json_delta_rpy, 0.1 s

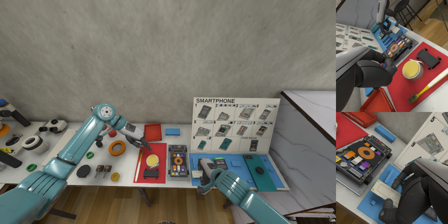R 354 -139 31, 0 15 -99, 100 3 0, 14, tips 17 26 107, 17 66 109, 6 45 62. L 450 154 111, 0 0 -100, 6 100 0, 0, tips 33 -78 95, 28 -106 124, 5 -40 64. Base. Camera 130 2 646, 72 2 -70, 3 -100 0

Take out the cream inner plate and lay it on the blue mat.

{"right": {"position": {"x": -2.8, "y": -23.7, "z": -2.3}, "rotation": {"roll": 0.0, "pitch": 0.0, "yaw": 0.3}, "grip": 0.00}}
